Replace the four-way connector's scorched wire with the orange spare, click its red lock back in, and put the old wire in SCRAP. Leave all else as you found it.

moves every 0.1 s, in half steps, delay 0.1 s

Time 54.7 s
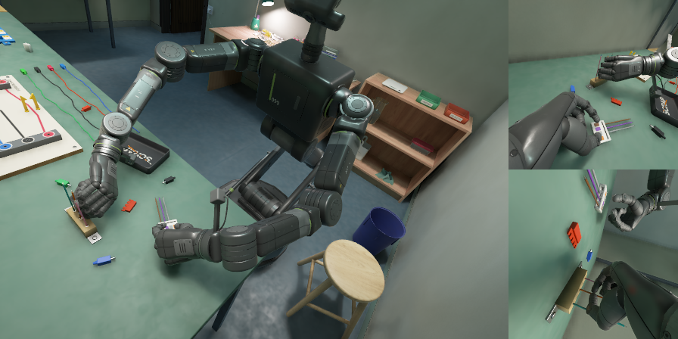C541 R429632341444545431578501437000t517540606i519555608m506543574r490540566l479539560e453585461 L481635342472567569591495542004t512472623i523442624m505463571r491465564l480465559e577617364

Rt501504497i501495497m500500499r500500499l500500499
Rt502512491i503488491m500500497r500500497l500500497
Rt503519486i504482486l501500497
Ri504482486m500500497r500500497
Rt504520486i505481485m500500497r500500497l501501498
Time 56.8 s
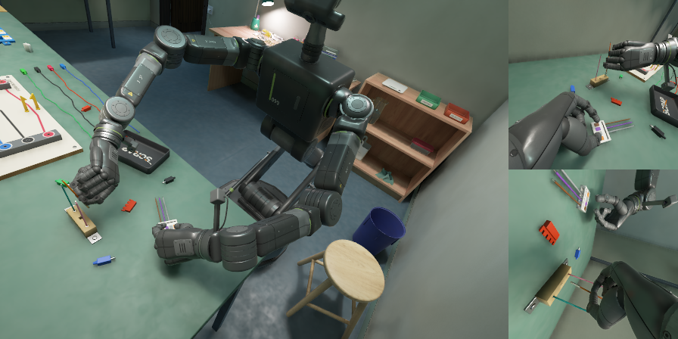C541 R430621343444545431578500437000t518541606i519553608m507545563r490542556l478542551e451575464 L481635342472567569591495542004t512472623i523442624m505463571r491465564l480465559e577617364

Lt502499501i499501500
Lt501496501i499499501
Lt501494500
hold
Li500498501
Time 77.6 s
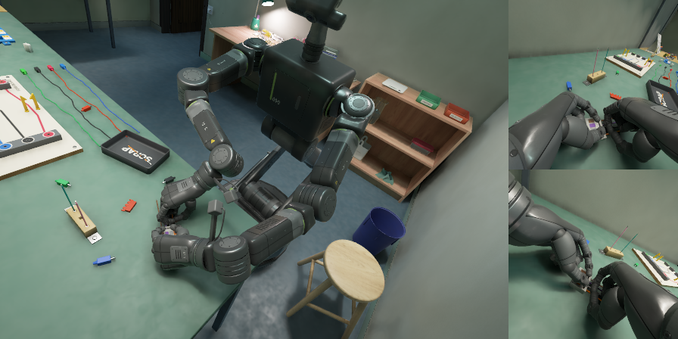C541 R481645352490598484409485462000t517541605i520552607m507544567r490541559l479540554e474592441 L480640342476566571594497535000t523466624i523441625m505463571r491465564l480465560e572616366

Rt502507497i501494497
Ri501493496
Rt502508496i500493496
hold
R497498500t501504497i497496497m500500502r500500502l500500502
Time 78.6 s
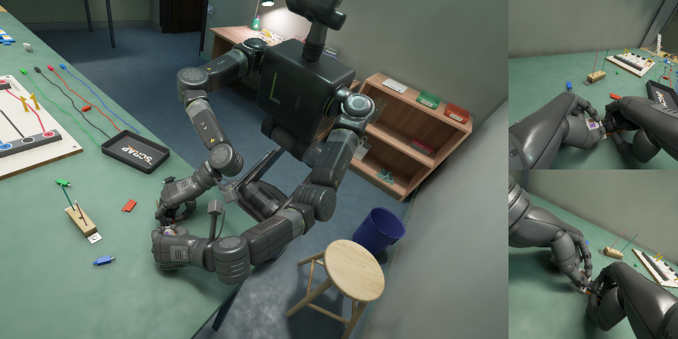C541 R481644352490598484409485462000t518538606i519556608m507544573r490539564l479539557e474592441 L480640342476566572594497535000t523466624i523441625m505463571r491465564l480465560e572616366

R498492504487506500500r500501501l500500502
R498494504488506501500r500501501
R498496504491506502500
hold
R498504501497502500500e499496498
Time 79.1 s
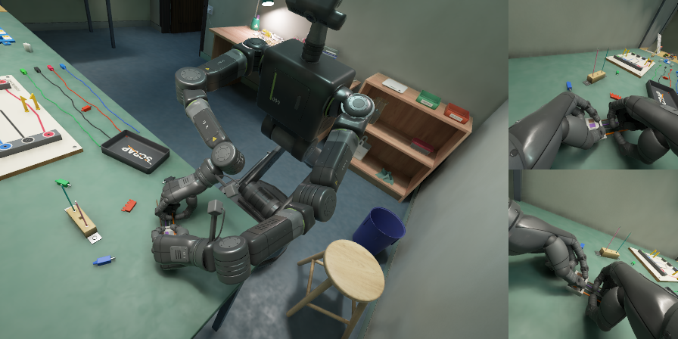C541 R480643353488597476407481468000t518537606i519558607m507544574r490540566l478539559e473593442 L480640342476566572594497535000t523466624i523441625m505463571r491465564l480465560e572616366

R497508500
R497510500
R498512501e504518502
R500510500e504524502
R500508500e504522502
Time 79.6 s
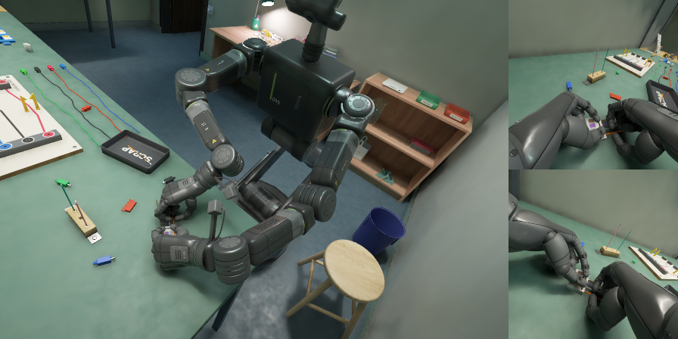C541 R480645353489596476407481469000t518537606i519558607m507544574r490540566l478539559e473593442 L480640342476566572594497535000t523466624i523441625m505463571r491465564l480465560e572616366

Ri499500501
hold
hold
hold
Rt500504500i500496501
hold
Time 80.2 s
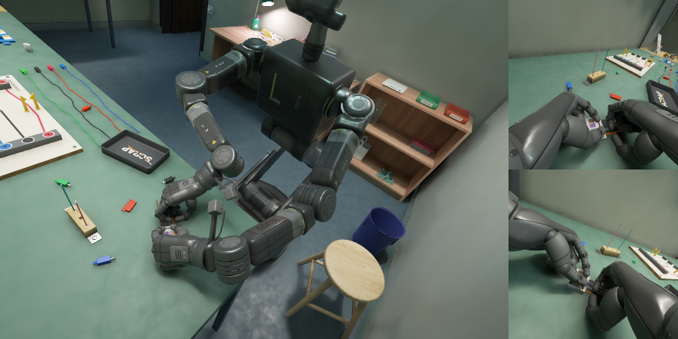C541 R480645352488596476407481469000t518537606i518557607m507544574r490540566l478539559e473596442 L480640342476566571594497535000t523466624i523441625m505463571r491465564l480465560e572617366

Rt500504500i501495500
Rt500499500i500501500
Rt501503497i501497498m499500499
Rm500500498r500501498l501500498
hold
Rt500504498i500496498m500500498r500500498
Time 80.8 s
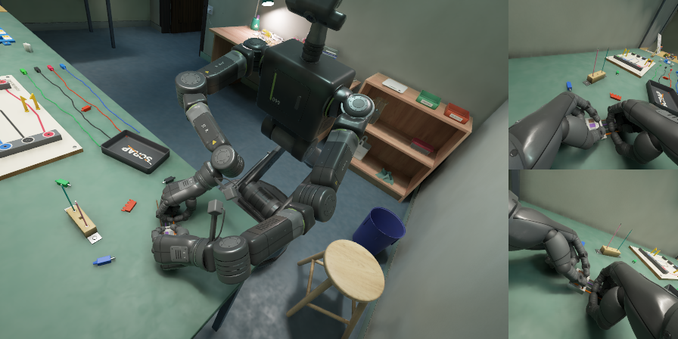C541 R480645353488596476407481469000t518540606i520554607m506544573r490541564l479539558e473596442 L480640342476566571594497535000t523466624i523441625m505463571r491465564l480465560e572617366

Rt500505498m500500498r499500498l500500499
Ri500495498m500500498l500500499
Rt501506497i501494497l500500498
hold
R498502501t501507496i502493496m500500499r500501499
R497500500
Rt501508495i501492495m500500498r500501499l500501499
R497498500
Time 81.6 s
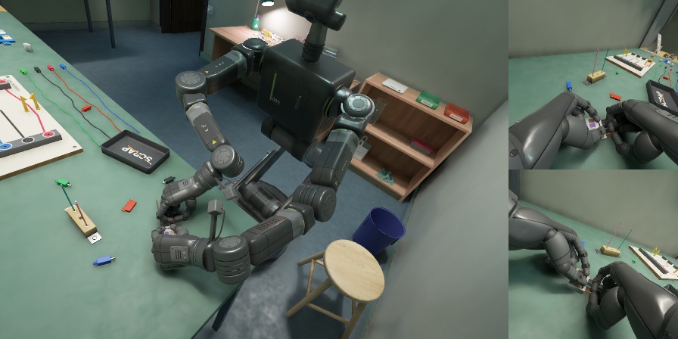C541 R480645353488596476407481469000t518540606i521553607m507544569r490541561l479540555e473596442 L480640342476566571594497535000t524466624i523441625m505463571r491465564l480465560e572617366

Rt501510495i501491495r500500499
Ri502490494m500500499r500500498l501500499
Rt501511494m500500498l501500498
Rr500501498
R497500502t501510494m500501498r500501498l500501498
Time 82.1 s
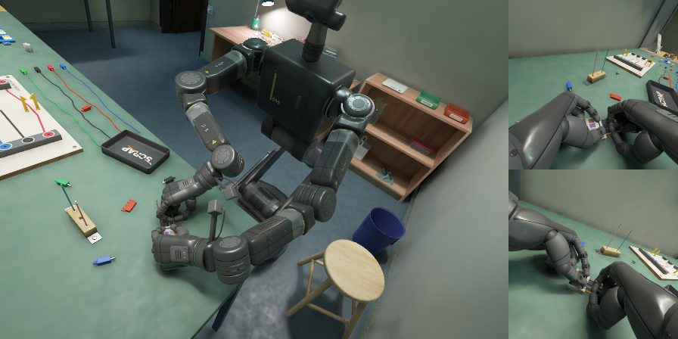C541 R480645353488596476407481468000t518540606i520553608m507544567r490541559l479540553e473596442 L480640342476566571594497535000t524466624i523441625m505463571r491465564l480465560e572617366

R495500504t501509495i501492494m500501498r500501498
R495500507t501510494i501491493m500501498r500501498
R493500508t502512493i502489492m500500498l500501499
Rt502514491i502487490 Li499499501
Rt502515491i502486490
R498500504i503485489
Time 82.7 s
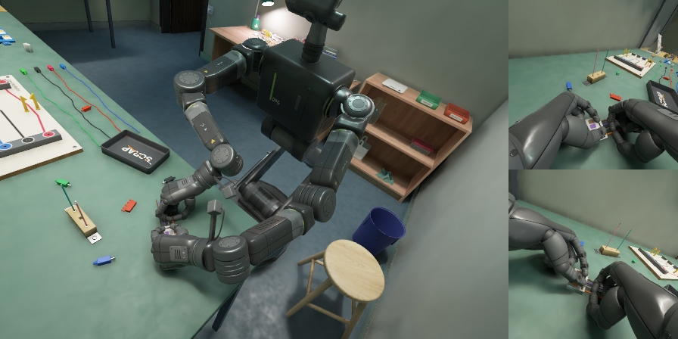C541 R480645353488596476407481468000t518540606i519553608m507545563r490543557l478542551e472596443 L480640342475566571594497535000t525467625i523443624m505463571r491465564l480465560e572617366

Rl500499500 Lt495501500
Rt503516490m500500501
Rt502513493i502488492m500501500 Lt496501500
Rt502509495i502491494r500500499l500501500
Rt501509495m500500499
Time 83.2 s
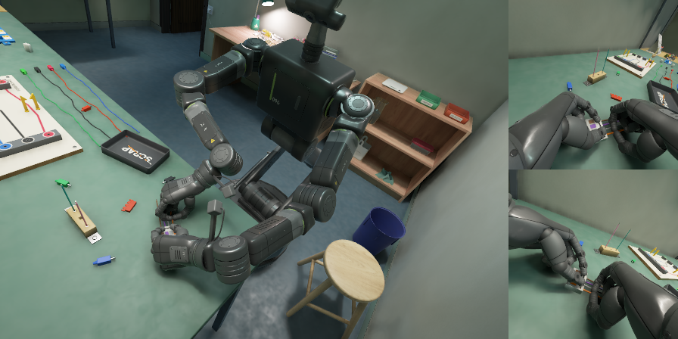C541 R479645354488596476407481469000t518541606i519553608m507545564r490543557l478541551e472596443 L480640342475566571593497535000t525468624i523443624m505463571r491465564l480465560e572617366

hold
R500500500500496500500l501500500
R499500498500492500500
R498500494500490500500 L507528505
R499500493500490500500 L505528506
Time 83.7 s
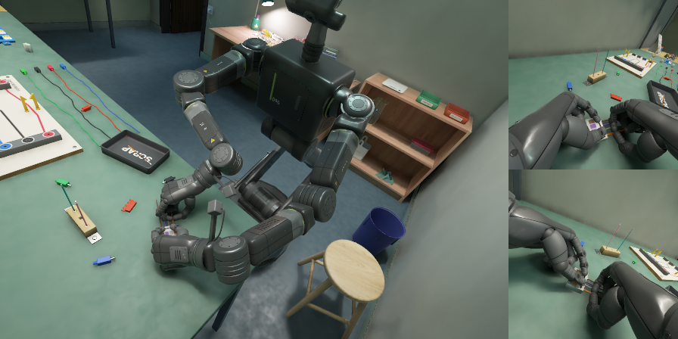C541 R480645353489596475408481466000t517541606i519553608m507545563r490543556l478542551e471596444 L480640342475566571593497535000t525468624i523443624m505463571r491465564l480465560e572617366

R503500490 L506528508
R504502489500496500500t501505498i501494496m500500501r500500501l500499501 L505528509
R509502488t501503499i501496497m500499503r500499503l501499502 L506528511
R507502489m500499505r500499504l501498503
R507502492m500499505r500499504l501499503
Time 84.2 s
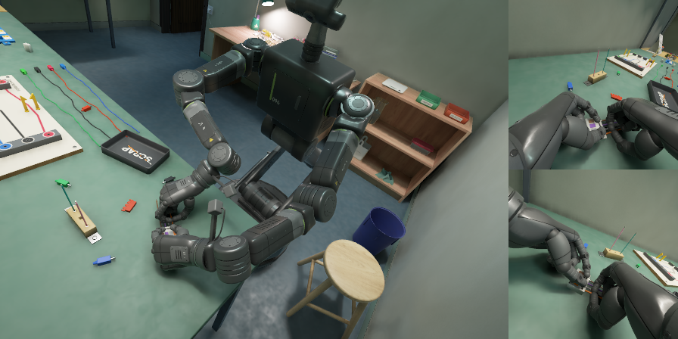C541 R480645352490596475410480462000t517541606i519553608m507544565r490542558l478541552e472596443 L480640342475566571593497536000t524467624i523442625m505463571r491465564l480465560e573617366

Ri501495497r500499503l500499503
Rt502504498i501494496
Rt502505498
Ri502493496 L503528510
hold
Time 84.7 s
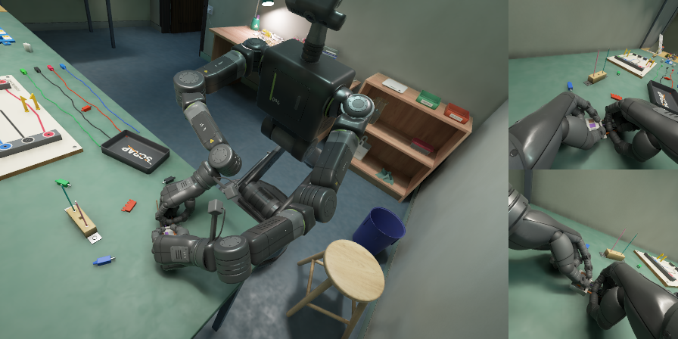C541 R480645351490596475410480462000t517540606i519553608m507543569r490541562l478540556e472596443 L480640342475566571593497536000t524467624i523442625m505463571r491465564l480465560e573617366

R506502498t502507497i501492495 L503528513
R508502497 L502528516
R509502495t503509495i501491494r500500499l501500499
hold
R508502497t503510494m500500499
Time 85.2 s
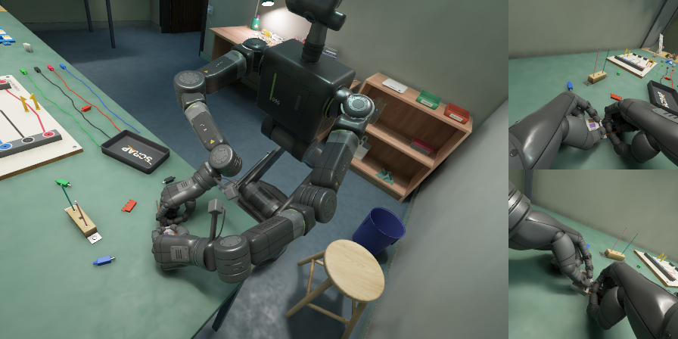C541 R481645351490596475410480462000t517540607i519553607m507544569r490541561l479540556e472596443 L480640342475566571593497536000t524467624i523442625m505463571r491465564l480465560e573617366

hold
Rt503512493i502489493r500500499l500501499
hold
hold
R506500495t504514492i502488492m500501499r499501499 L502530519
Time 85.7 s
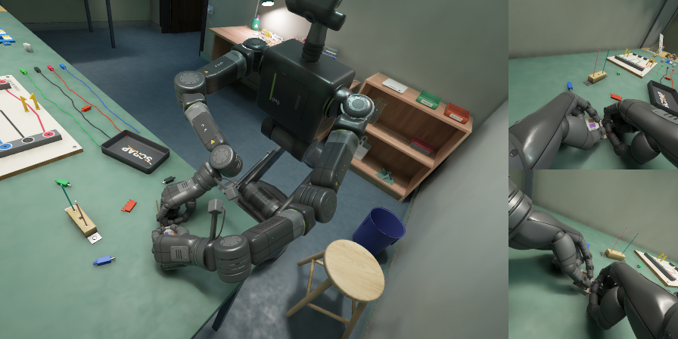C541 R481645351490596475410480462000t517540607i520553607m507544568r490541560l479540554e473596443 L480640342475566571593497536000t523467624i523442625m505463571r491465564l480465560e573617366

R503500498t502513492i501489493l500500499 L502530519
R503500495m500500498
Rt503514491i503488492r500500499
Li500499501
R503500495t503515491i503487492
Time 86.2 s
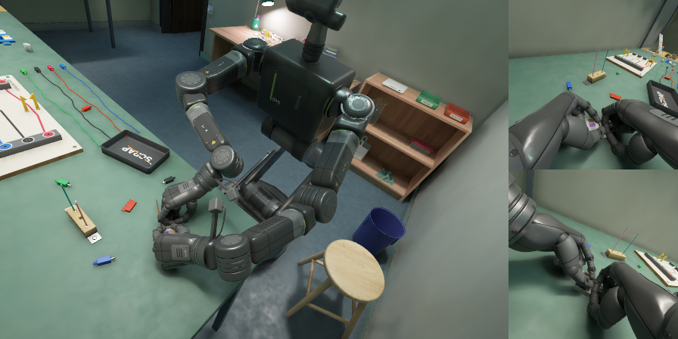C541 R482645350490596475410481462000t517542606i520551607m507544566r490542559l478541553e473596442 L480640343475566571593497536000t523466624i523443624m505463571r491465564l480465560e574618366

Rt503515490i503487491m500501499r500501499
Rt503516490i503486491l500501499
Rt503517489i503486490 Lt498501500
Ri503485490r500500499
R502500499t504518488i504484489m500500499 L500528513
R498500501r500500499 L502528509
R495502504t504519487i504483488l501500499 L502528506
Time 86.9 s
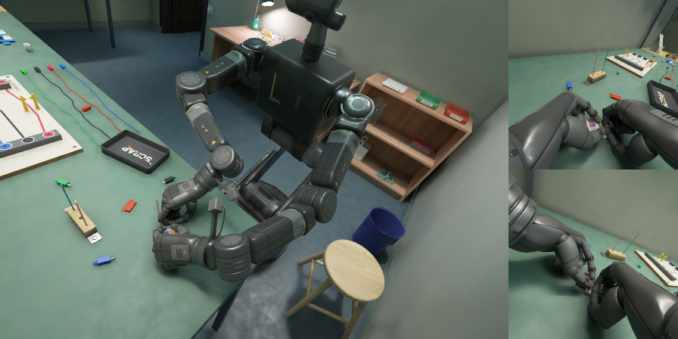C541 R482645350490596475410481462000t517542606i519551607m507545565r490542557l478541552e473596442 L480640343475566571593497536000t524467624i523444624m505463571r491465564l480465560e573618366

R495502507t504520486i504483487 L504528502
R493502508m500500499r500501499l500500499 L506528501i500499500
hold
Rt503517489i503486490 L506526501
Rt503514491i503488492m500500501l501500501 Li499499501
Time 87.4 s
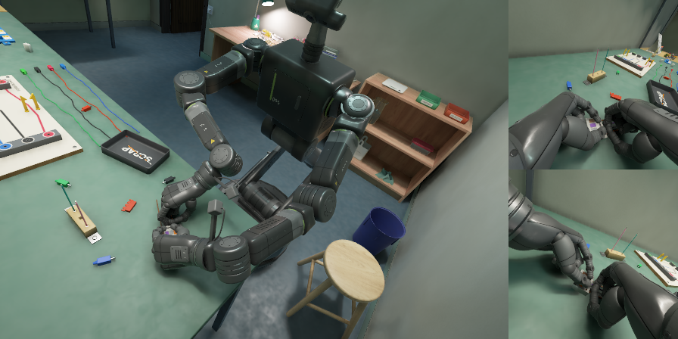C541 R481645351490596475410481462000t517542606i519551607m507545563r490543556l478541551e472596443 L480641342475566571594497535000t525467624i524444624m505463571r491465564l480465560e573617366

Rt502511493i502491494r500499501
Rt502508495i501493496m500499503r500499502l501499502
Rr500499503l500499502
Rm499500503l500499502
hold
R497500500t501506497i500496497m500500503r500500502l501500502 Lt498501501
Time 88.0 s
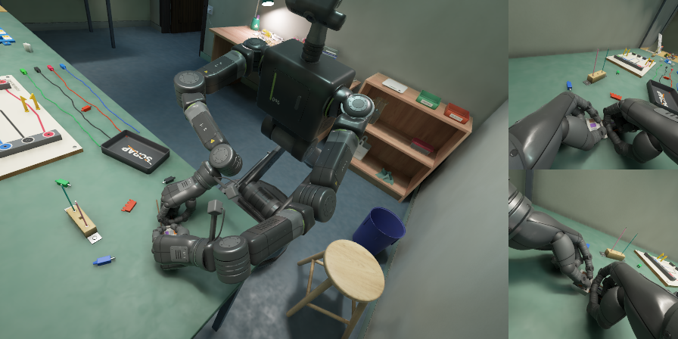C541 R481645351490596475410481462000t517541606i521551607m507544566r490542559l478540554e472596443 L480641342475566571594497535000t525468624i524444624m505463571r491465564l480465560e573617366

R497498500t501500499i499501499m500499505r500498503l501499503
Rt500496500i498506500m500500506r500499503l501498503 Lt498501500
Rt500496500i498506501m500500505l500499503 Li499499500
Rr500500502
R501498502r500500502
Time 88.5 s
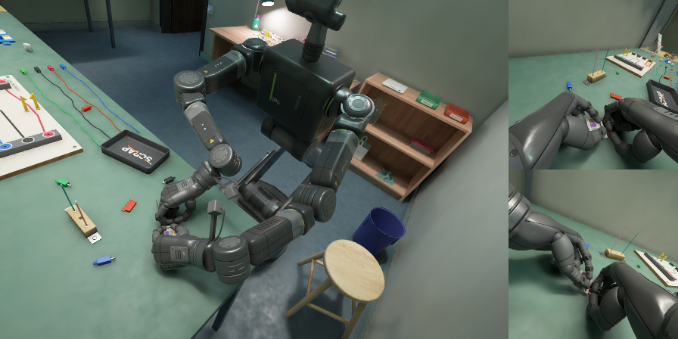C541 R480645351490596475410481462000t517538606i519555607m506544574r490541563l479538557e472596443 L480641342476566571594497535000t525468624i524444624m505463571r491465564l480465560e572617366

R501496502r500500502l500500501
R498490501i499501501r500500502l500500501
R495482504502502496500
R489474506502502493500
R479468512503504488500
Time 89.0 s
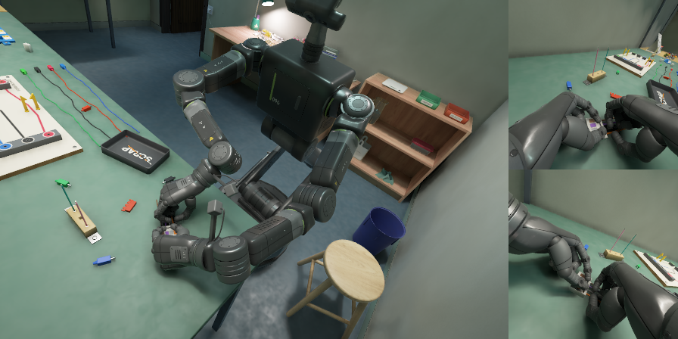C541 R480643351491597476409482462000t517537606i518557608m506544575r490541566l478539559e472595443 L480641342476566571594497535000t525468624i524444624m505463571r491465564l480465560e573617366

R468466518506504482500e472476517
R463466521508506481500
R465468520508506481500
R475478517506506485500
R483488511504504492500
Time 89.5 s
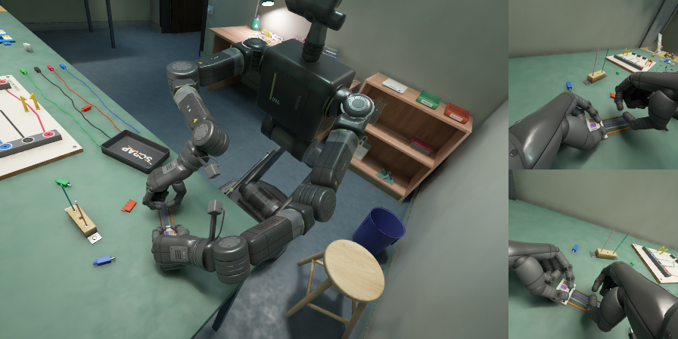C541 R473635356504598481406497466000t517537606i518557608m506544575r490541566l478539559e466591447 L480641342476566571594497535000t525468624i524444624m505463571r491465564l480465560e573617366

R492494503502502496500
hold
hold
hold
hold
R502496503498498504500 L504522502
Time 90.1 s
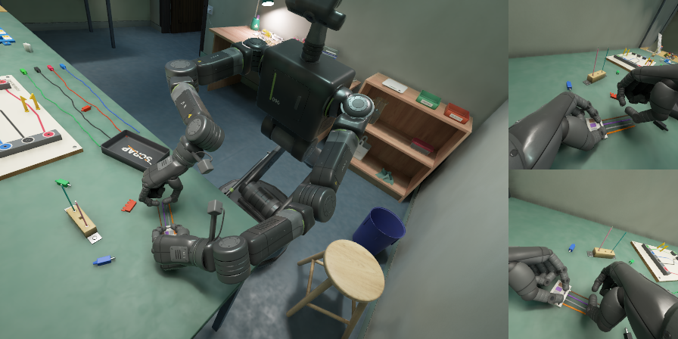C541 R472634356507598482406500467000t517537606i518557608m506544575r490541566l478539559e465590448 L480641342476566571594497535000t525468624i524444624m505463571r491465564l480465560e573617366

R507492505496496511500 L504518502
R513486510490494520500 L504510505e508500497
R518482514485492527500 L502500506
R522478515485490532500 L501492507496500495500
R524476517484490535500 L499482508496500498500
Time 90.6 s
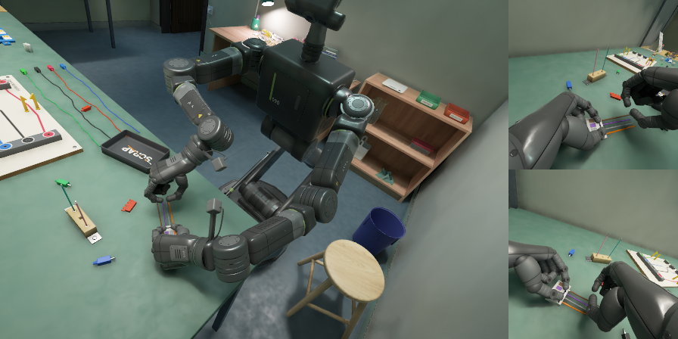C541 R474631358494597475408484463000t517537606i518557608m506544575r490541566l478539559e463590449 L480641342477566571593495535000t524468624i524444624m505463571r491465564l480465560e573617365

R524476517483490536500 L499476506493500501500
R523476520482488535500e496488501 L504472502490500500500
R523478520482488535500e497486500 L508474497487500500500
R522478518484490535500 L509476495486500501500
R522480515485490532500 L506482495488500501500
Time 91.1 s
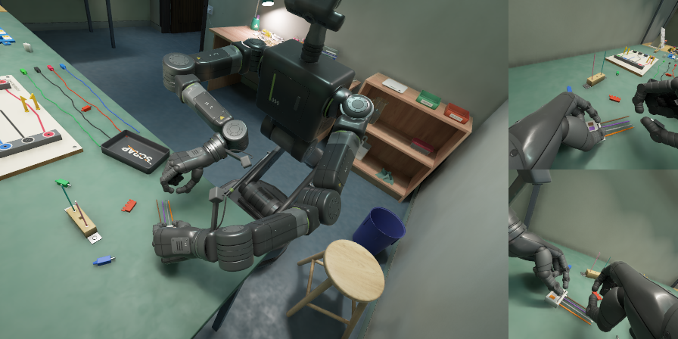C541 R479625361468586460422452460000t517537606i518557608m506544575r490541566l478539559e462587450 L481635342477572566593498536000t523468624i523443624m505463571r491465564l480465560e576616364

R520482515485490530500 L506488498493500501500
R516486513489492524500
R510492510492496516500
R504496505496498508500
hold
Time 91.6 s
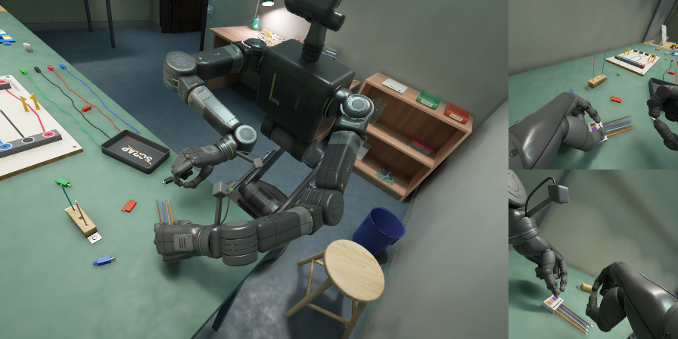C541 R482621363454573450436434461000t517537606i518557608m506544575r490541566l478539559e463586449 L481634341476575562593500536000t523468624i523443624m505463571r491465564l480465560e577616363

R500498503
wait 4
R501496504 L500500503
hold
hold
hold
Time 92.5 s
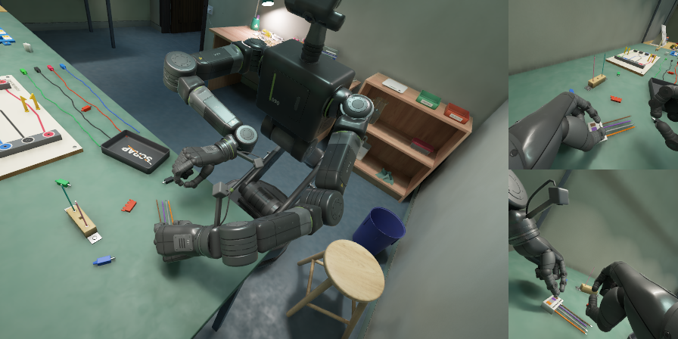C541 R482621364454573450437433461000t517537606i518557608m506544575r490541566l478539559e463586449 L481634341476574562593500535000t523468624i523443624m505463571r491465564l480465560e577616363

hold
Lt499505501i500493502
Lt496518503i499477504m501498501r499499500
Lt494532502i497464502m501496502r499498500l500499500
Lt493534499i494464498m501494503r499497499l499498499
Lt495526496i495474495r500497499l499497500
Li495487496r500498500l500498499
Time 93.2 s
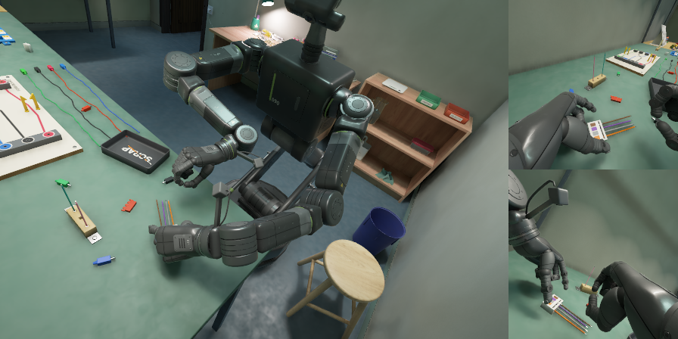C541 R482621364454573450437433461000t517537606i518557608m506544575r490541566l478539559e463586449 L481634341476574563593500536050t518498627i520408627m506459573r490463564l479464560e577616363

Ll500499500
Lr500499501l500499500
Lt500498501i499501501r500498502
Lt500490501i499513502
Lt500484501i500518502
